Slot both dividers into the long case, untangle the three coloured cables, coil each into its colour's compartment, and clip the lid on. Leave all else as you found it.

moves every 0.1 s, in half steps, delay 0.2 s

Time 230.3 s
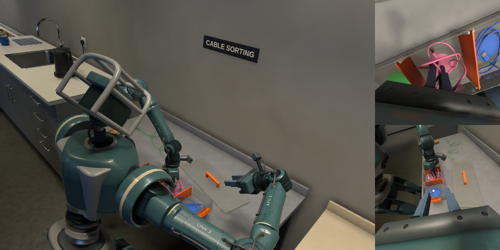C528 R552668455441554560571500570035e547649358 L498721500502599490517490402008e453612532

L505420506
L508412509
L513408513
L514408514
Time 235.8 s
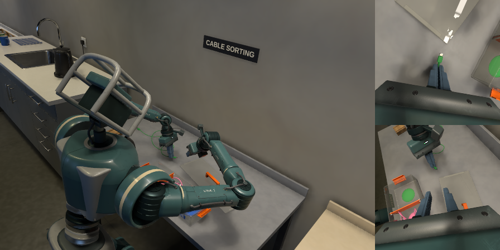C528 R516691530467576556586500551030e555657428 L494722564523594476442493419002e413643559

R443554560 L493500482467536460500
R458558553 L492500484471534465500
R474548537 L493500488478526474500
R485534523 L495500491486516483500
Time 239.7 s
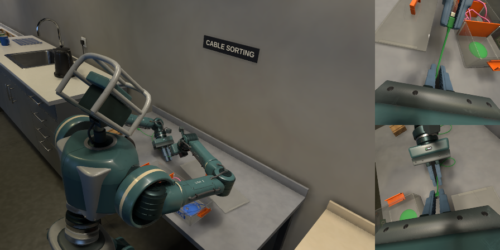C528 R498703545467576557586500550010e544662445 L491724557537568437414500449010e409660558

R540426433515498508500 L503504500531490521500
R540424433515498508500 L502504499531490521500
R542422431513498510500 L500504497531490521500
R541424434513498510500 L500502497528490521500
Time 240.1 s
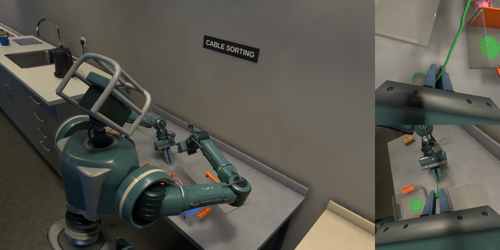C528 R506687531463569562586500551010e554658428 L492727557529585456417499444010e409652559

R543424433516498510500 L502502499523492518500
R540426433516498510500 L500502503515496511500
R542424431515498508500 L498502501508498506500
R542426431513500510500 L500500500
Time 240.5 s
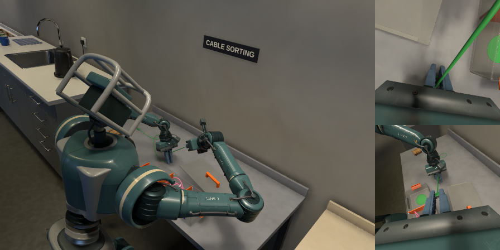C528 R515671517458559569586500552010e559656410 L492727557518596477421500438010e414644559

R542426431513500510500e496484420
R542426431513498510500
R542426431514498507500
R543430430514500507500
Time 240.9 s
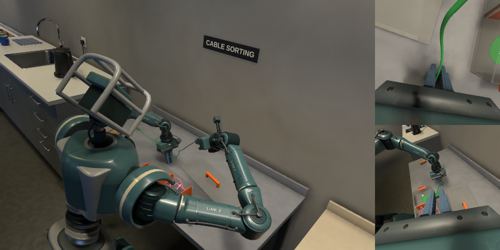C528 R524655502455549575586501552010e560654392 L492727557515597480422500438010e415643559

R545428429512500508500
R543428427512500508500
R545430429511500507500
R545432429511500507500
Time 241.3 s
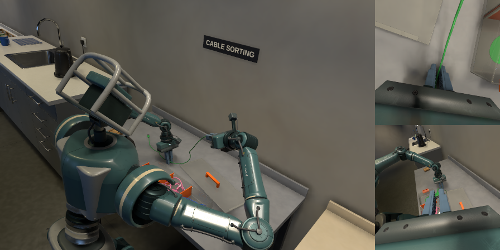C528 R533639487452539579585500552010e557651377 L492727557515597480422500438010e415643559

R543432427511500507500
R545432426511502507500
R545432426511502507500
R545432429511502507500
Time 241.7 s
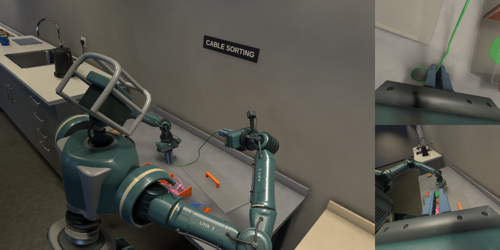C528 R543624472451530582586500552010e552648366 L492727557515597480422500438010e415643559

R546432427511502507500
R545434426511500507500
R545434426509500505500
R545432426509502505500
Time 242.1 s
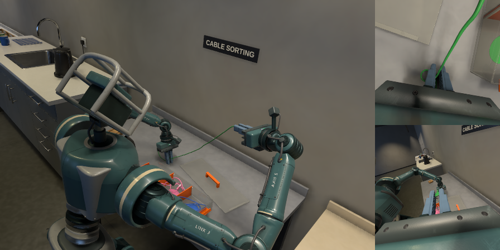C528 R553610456451521585587500550010e549645360 L492727557515597480422500438010e415643559

R543432427511502507500
R543434427511502507500
R538440437509502505500
R528458456505500503500
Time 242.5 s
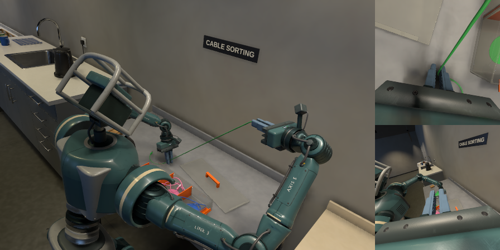C528 R562596440451513586587501549009e550643361 L492727557516597480422500438010e415643559

R516476476504500502500e506484510
R508490491
hold
hold
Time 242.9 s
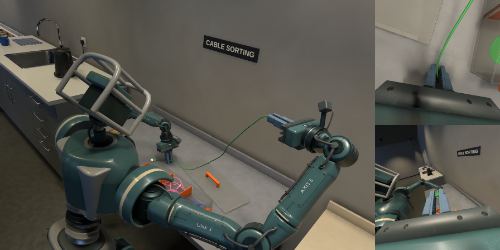C528 R568586430451507587587500549009e552641365 L492727557515597480422500438010e415643559

L500500500500500500490
hold
hold
hold
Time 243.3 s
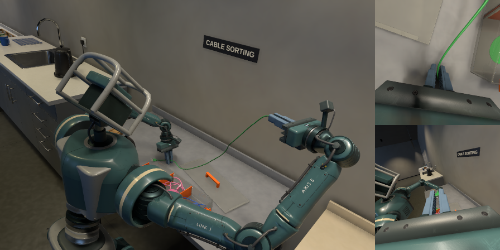C528 R569586430451507587587500549009e552640364 L492727557515597480422500438007e415643559

hold
hold
hold
hold
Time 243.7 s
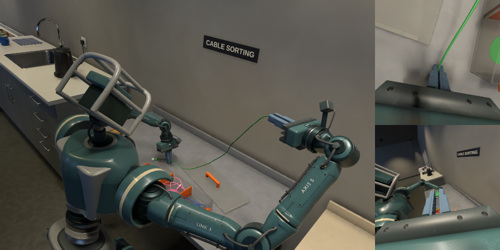C528 R569586430451507587587500549009e552640364 L492727557515597480422500438002e415643559

hold
hold
hold
hold
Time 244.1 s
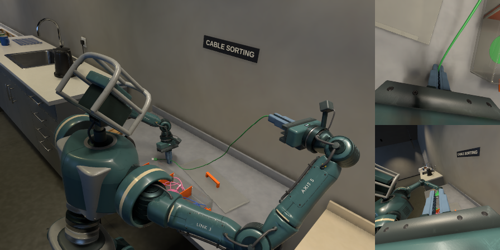C528 R569586430451507587587500549009e552640364 L492727557515597480422500438002e415643559

hold
hold
hold
hold
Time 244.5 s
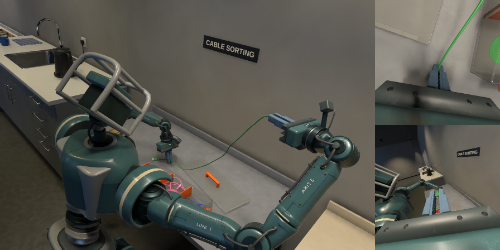C528 R569586430451507587587500549009e552640364 L492727557515597480422500438002e415643559

hold
hold
hold
hold
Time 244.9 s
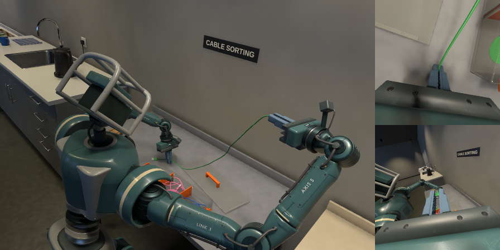C528 R569586430451507587587500549009e552640364 L492727557515597480422500438002e415643559

hold
hold
hold
hold
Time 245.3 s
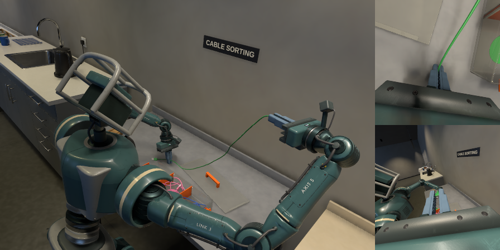C528 R569586430451507587587500549009e552640364 L492727557515597480422500438002e415643559

hold
hold
hold
hold
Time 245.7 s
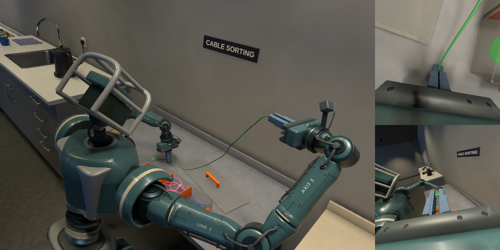C528 R569586430451507587587500549009e552640364 L492727557515597480422500438002e415643559

hold
hold
hold
hold
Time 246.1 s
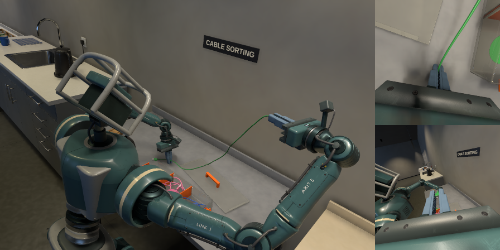C528 R569586430451507587587500549009e552640364 L492727557515597480422500438002e415643559

hold
hold
R500500516 L502484499489502493500
R501500536 L500466497478504487500
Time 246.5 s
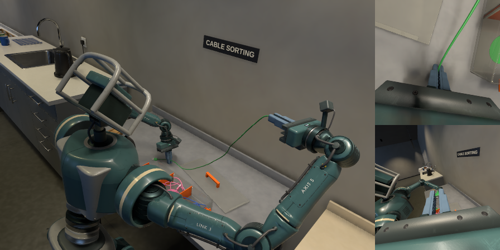C528 R569586430451507587587500549009e552640364 L492727557515597480422500438002e415643559

R502500558 L500444497465506480500
R502500574 L498430494454508476500
R503500581 L498418494447508474500
R501500585500500500500 L498410491445508475500
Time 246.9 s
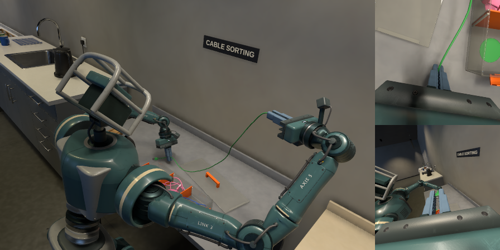C528 R569586437451507587587500549009e553640368 L492721556523591466420497440002e410645560

R497502586497498500500 L494398487444502479500
R492506587496496498500 L492386481442498486500
R487510587493494495500 L488376476441492495500e483494501
R484514587492494494500 L488370473442488502500e474488501
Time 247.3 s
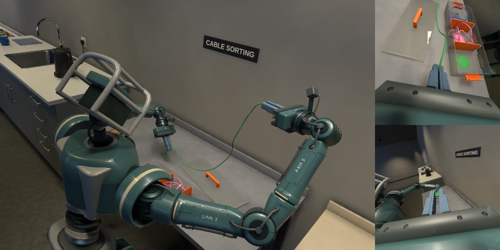C528 R569586454450508587587500550009e557639379 L491702555535566434417489446002e405649560

R481514586492494494500 L486364470443486506500e467484501
R480514585492492494500 L484364472442486509500e460484499
R480514579492492496500e502482558 L485370473445486509500
R484512571492494496500e498482551 L488386479451486507500
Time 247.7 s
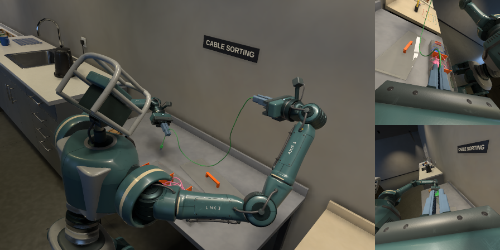C528 R566589473447514583584500554009e560637392 L489674549542534416421468448002e400647560

R487508553495496497500e498484538 L492412484463490505500
R491506533497496497500 L495444491476494502500
R497504515 L498474494487498500500
L500492497496498501500
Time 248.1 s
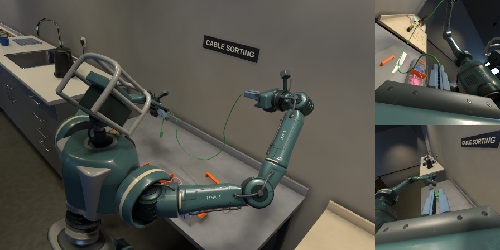C528 R562591488443521580581500558009e560633403 L486650545549506413428447456002e392644559

R500500500
hold
hold
hold
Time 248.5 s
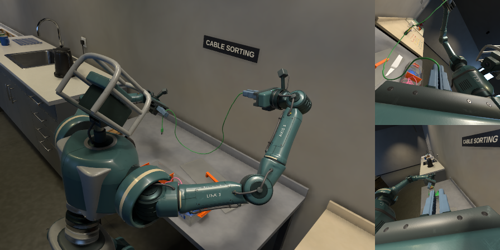C528 R562592490442521579581500559009e560633405 L486647544551501414429444458002e390644559

hold
hold
hold
hold
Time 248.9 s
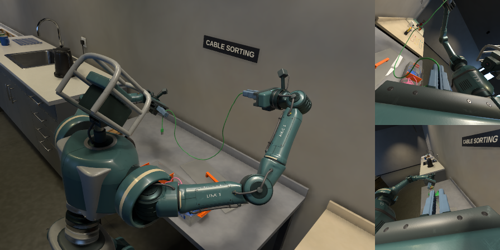C528 R562592490442521579581500559009e560633405 L486647544551502414429444457002e390644559

hold
hold
hold
hold
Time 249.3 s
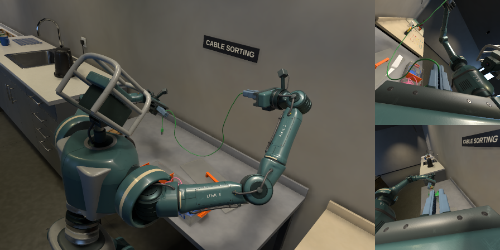C528 R562592490442521579581500559009e560633405 L486647544551502414429444457002e390644559

hold
hold
hold
hold
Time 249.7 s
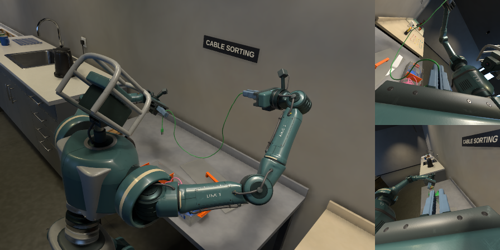C528 R562592490442521579581500559009e560633405 L486647544551502414429444457002e390644559

R491496518499500498500 L511482485490498506500
R480492538496498498500 L524462469476496515500
R468490561496496498500 L537436451464492522500
R458486577497496497500 L547418440455490530500
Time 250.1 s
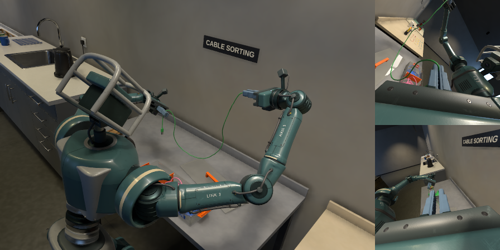C528 R561592491442522579581500559009e560632406 L487646543551500414430441459002e390644559

R449484582496498495500 L553404432448490531500
R441482583495500497500 L557396431443490529500
R438480578496504498500 L557392434444492523500e528480503
R434482576497506497500 L558388436444494518500e541476502
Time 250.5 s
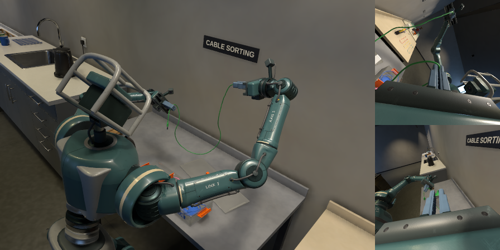C528 R553589506441526576579500561009e557627418 L496629531557485420446419477002e391642559

R430480572496508495500 L559386440446496514500e552488503
R429480565495508497500 L556388445449496511500e559498502
R426478546495504497500 L546406459457496507500
R424482522496498495500 L538436474468496506500
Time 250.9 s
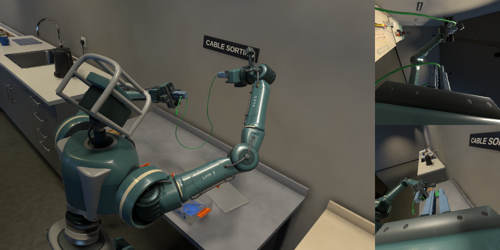C528 R539585522444529578581500558009e552621428 L509606517564464432459409510002e399638560

R414480491496486495500 L529466494
R406482466495476497500 L519486507494498499500
R404490450496470498500 L513496513
R409506444501470502500 L510496512
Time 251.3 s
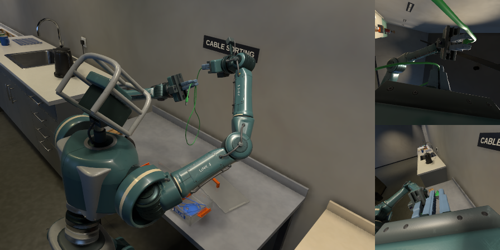C528 R522581527443534575580500560009e547615434 L517591511567452444463412530002e410639560

R429532440510472512500 L512488511
R446558438518474521500 L513480513
R464590447519478526500 L512468508
R474614459519482526500 L509456508
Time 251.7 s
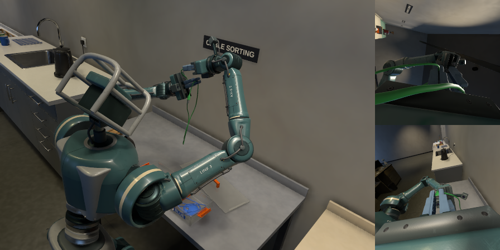C528 R503582516429531563566500575009e550620432 L520590514567451444462413531002e412638559

R479628478513490518500e519630458 L504444505
R484636493506496510500e507610458 L500438503
R484636500501498504500e498596463 L497436500
R485638504501498502500e490592466 L497434500498500501500
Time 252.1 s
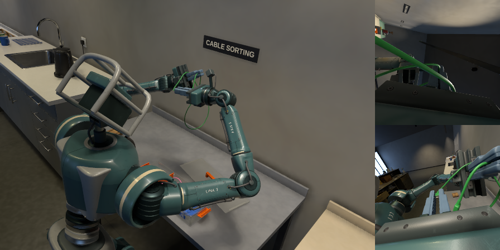C528 R497604508418510557557500582009e557648423 L522581515567452444462413531002e414632558

R485640504503498503500e483592467 L499436498
R485638504 L500436500
R484638503500500503500 L499436498
R485638504503500503500 L499434498
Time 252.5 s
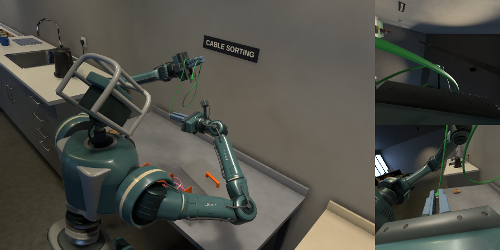C528 R493633508417506556556500583009e555669416 L521568515567451444463413531002e415622556

R485640504503500503500 L499434498
R485634504503500503500 L499438498
R487618503 L500446500e503456479
R491594502500500500500 L500458500e503464482
